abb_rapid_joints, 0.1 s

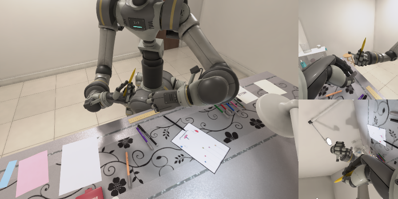R joints 54 0 -29 78 128 -73 79, 590 119 267, -30 40 87, 0 91 -42, 1, tips 13 31 105, 20 43 106, 6 46 105, -9 35 51, -18 34 46. L joints 65 48 -18 89 111 -90 -18, 611 229 239, -39 -49 -78, -58 78 -21, 7, tips 13 -30 105, 20 -50 105, 6 -49 105, -8 -35 51, -18 -34 47. Torso joints 162. Camera 981 363 605, -68 -28 -67, -37 93 -2
T_ROB_R: MoveAbsJ [54.0,0.3,-28.9,77.6,127.5,-72.6,78.5], vmax, fine, tool0;
T_ROB_R: g_MoveTo 1.2;
T_ROB_R: Set_thumb [12.7,31.1,104.5];
T_ROB_R: Set_index [20.4,43.4,105.8];
T_ROB_R: Set_middle [5.7,46.4,105.4];
T_ROB_R: Set_ring [-8.8,34.8,50.7];
T_ROB_R: Set_little [-18.1,33.8,46.4];
T_ROB_L: MoveAbsJ [65.4,47.6,-18.4,88.7,111.5,-90.1,-18.1], vmax, fine, tool0;
T_ROB_L: g_MoveTo 6.8;
T_ROB_L: Set_thumb [12.6,-30.2,104.8];
T_ROB_L: Set_index [19.8,-49.9,104.8];
T_ROB_L: Set_middle [5.8,-49.2,105.2];
T_ROB_L: Set_ring [-8.0,-34.7,51.2];
T_ROB_L: Set_little [-17.6,-33.8,46.8];
Set_torso [161.8];

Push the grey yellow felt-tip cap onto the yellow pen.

T_ROB_R: MoveAbsJ [55.7,-1.7,-27.3,75.0,128.6,-77.0,71.6], vmax, fine, tool0;
T_ROB_R: g_MoveTo 0.0;
T_ROB_R: Set_thumb [13.0,35.4,103.2];
T_ROB_R: Set_index [20.0,41.9,105.3];
T_ROB_R: Set_middle [5.2,43.6,103.9];
T_ROB_R: Set_ring [-8.9,35.0,50.4];
T_ROB_R: Set_little [-17.8,33.8,46.5];
T_ROB_L: MoveAbsJ [65.0,46.3,-15.7,91.0,119.6,-90.9,-11.1], vmax, fine, tool0;
T_ROB_L: g_MoveTo 0.0;
T_ROB_L: Set_thumb [12.6,-34.7,103.7];
T_ROB_L: Set_index [19.3,-49.0,104.7];
T_ROB_L: Set_middle [5.5,-45.9,103.8];
T_ROB_L: Set_ring [-8.1,-34.3,51.5];
T_ROB_L: Set_little [-17.4,-33.9,46.9];
